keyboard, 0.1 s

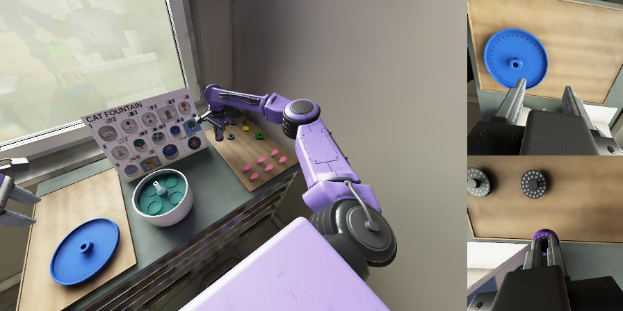R -72 525 572, 0 100 0, 73 1 -69, 12. L -550 416 154, 0 100 0, -51 0 86, 58. Base. Head -32 50. Camera 612, 0 77 64, 100 0 0

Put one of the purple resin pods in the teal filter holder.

R> a10 r22 s14 q3 x12
